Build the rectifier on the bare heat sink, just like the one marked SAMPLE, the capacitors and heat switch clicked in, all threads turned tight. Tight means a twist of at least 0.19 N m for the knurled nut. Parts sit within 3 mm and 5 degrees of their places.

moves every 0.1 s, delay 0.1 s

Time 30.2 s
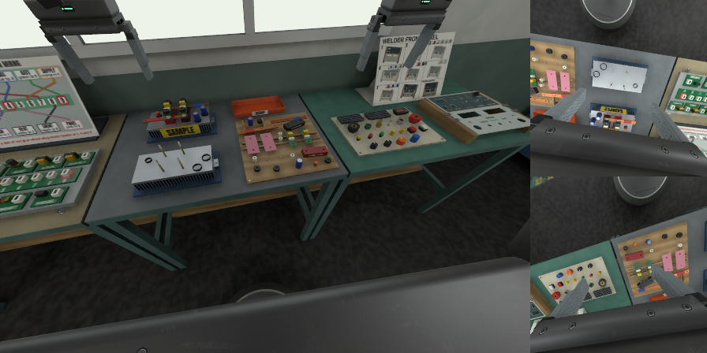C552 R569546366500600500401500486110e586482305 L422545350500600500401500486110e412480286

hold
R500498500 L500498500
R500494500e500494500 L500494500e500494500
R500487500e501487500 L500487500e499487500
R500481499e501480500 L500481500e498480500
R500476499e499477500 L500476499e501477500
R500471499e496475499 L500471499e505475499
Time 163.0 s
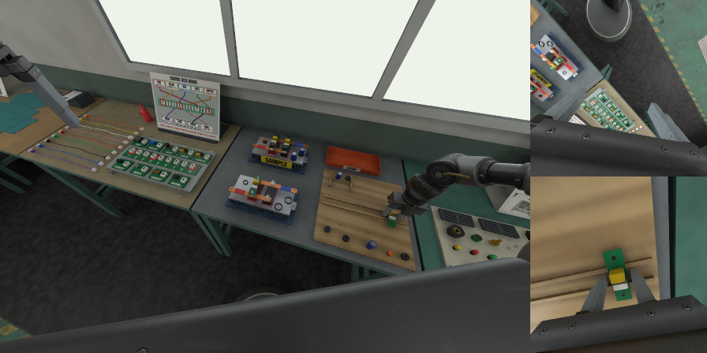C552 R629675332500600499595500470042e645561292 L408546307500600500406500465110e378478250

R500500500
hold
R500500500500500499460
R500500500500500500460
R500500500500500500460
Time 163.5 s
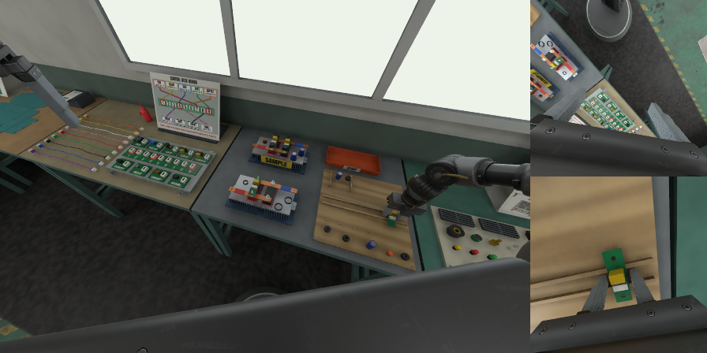C552 R629675332500600500595500470029e645562292 L408546307500600500406500465110e378478250

hold
R497497500
R493493501
R483488503
R469485504
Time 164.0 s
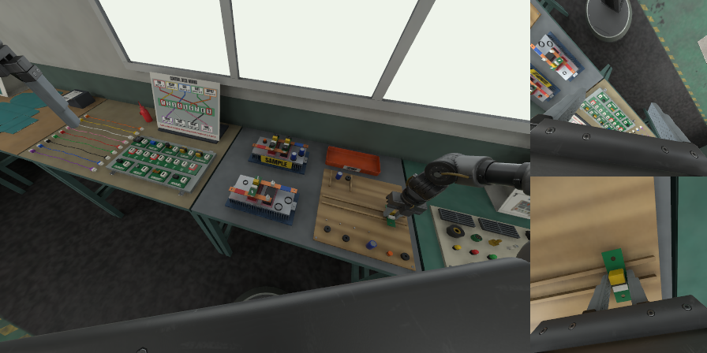C552 R626673333500600500595500470029e644561292 L408546307500600500406500465110e378478250

R456483507
R448484508500500500500
R443486509e479496531
R442488508
R442488509
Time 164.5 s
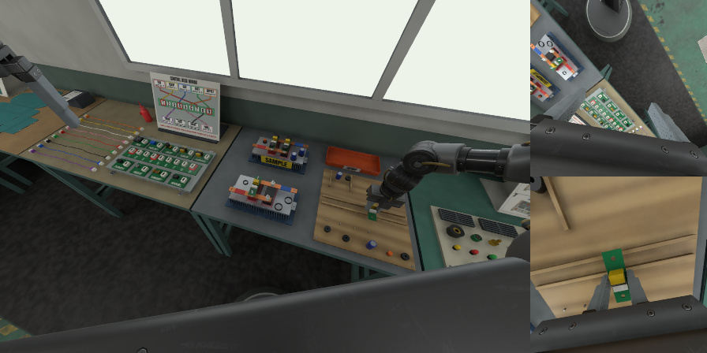C552 R601665336500600500595500470029e637559304 L408546307500600500406500465110e378478250

R442488509
R442488508
R442488508
R442487509e459497534
R442487509e456494533
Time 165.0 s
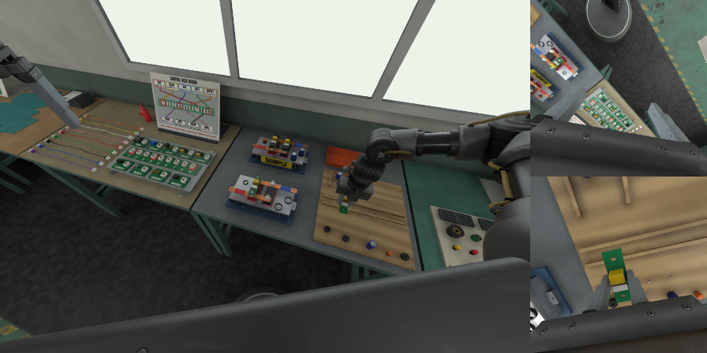C552 R572659341500600500595500470029e620559320 L408546307500600500406500465110e378478250

R442487509
R443488509
R443488509
R443488508
R442488508
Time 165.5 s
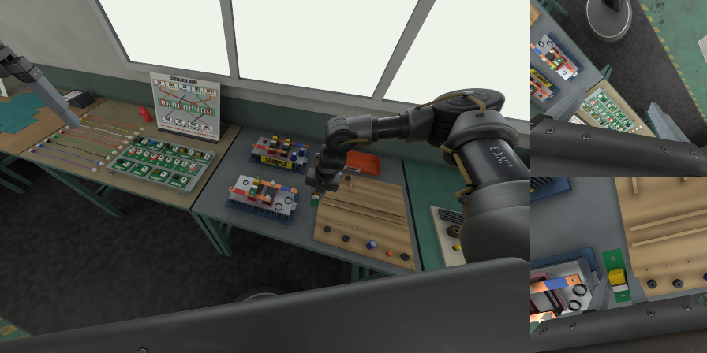C552 R543653345500600500595500470029e596557334 L408546307500600500406500465110e378478250

R441487509e444493517
R443488509e446492513
R443489508
R447492507
R453495507
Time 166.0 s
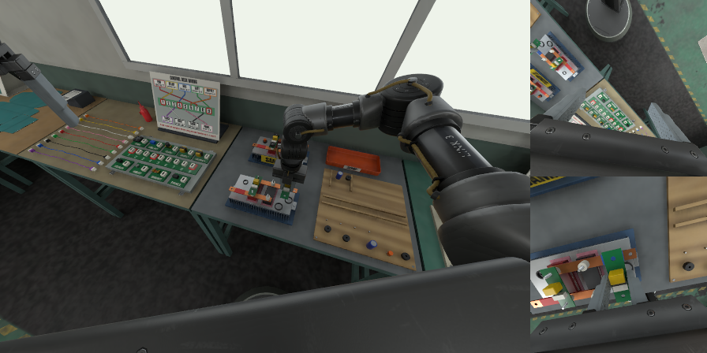C552 R515647350500600500595500470029e569554340 L408545307500600500406500465110e379478250

R466500505e464496501
R479505503e475494500
R490505502e486494500
hold
hold
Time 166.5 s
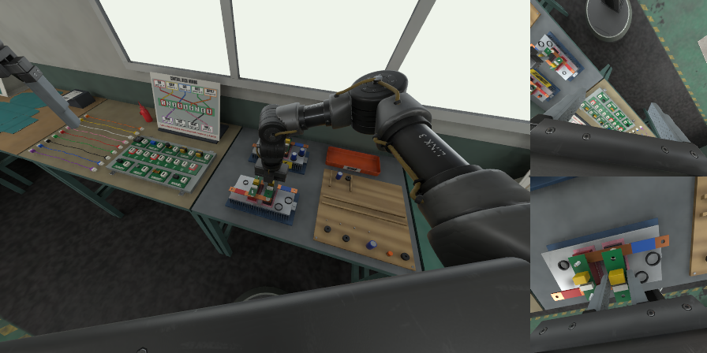C552 R505649351500600500595500470029e558553340 L408546307500600500406500465110e378478250

hold
R500500500
hold
hold
R501501499
R501503499
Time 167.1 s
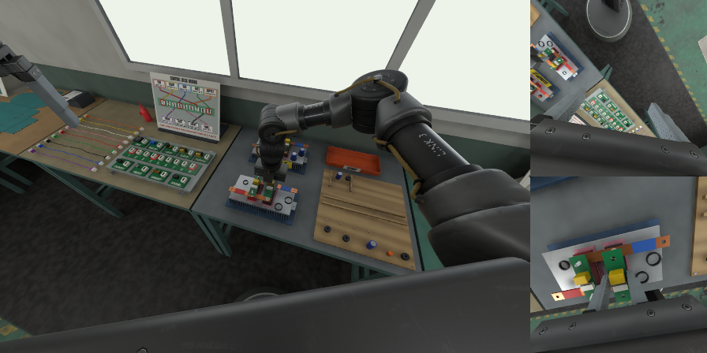C552 R505649351500600500595500470029e558553340 L408546307500600500406500465110e378478250

R501504500
R500505500
R500505500
R500505500
R500505500
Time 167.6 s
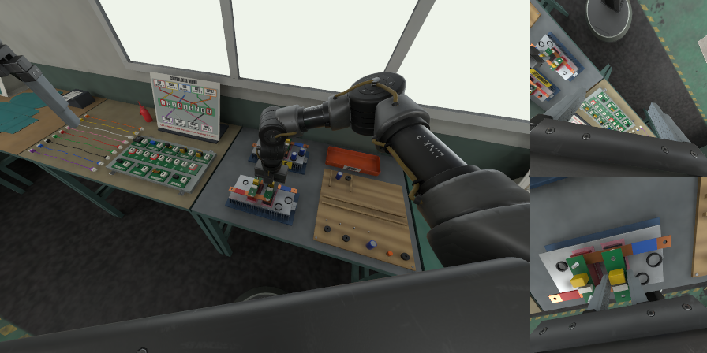C552 R505651351500600500595500470029e557555340 L408546307500600500406500465110e378478250

R500505500
R500505500
R500504500
R500504500
R500503500
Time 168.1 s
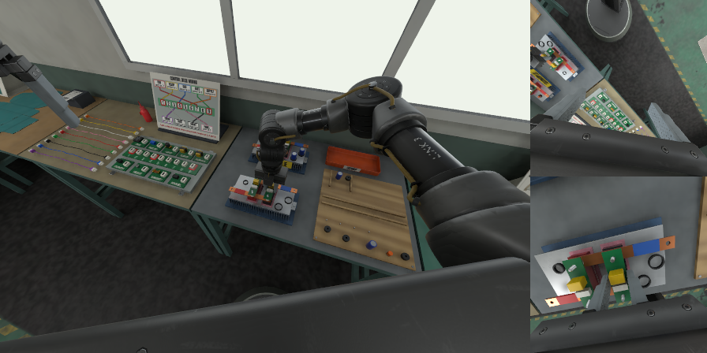C552 R505654351500600500595500470029e557556340 L408546307500600500406500465110e378478250

hold
R500500500
hold
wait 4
R500500499500501500510
hold
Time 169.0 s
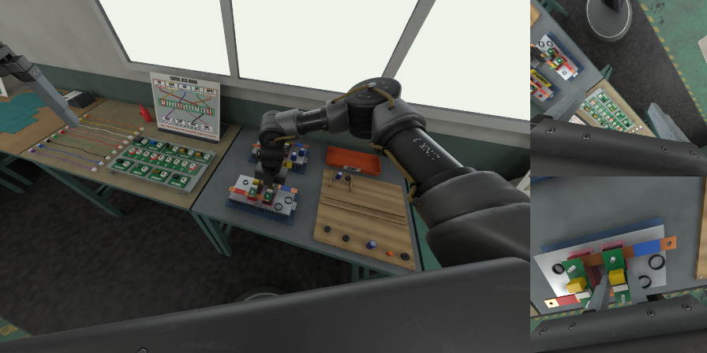C552 R505654351500600500595500469029e557556340 L408546307500600500406500465110e378478250

hold
hold
R500498500
R500493500
R501486500
R502477499
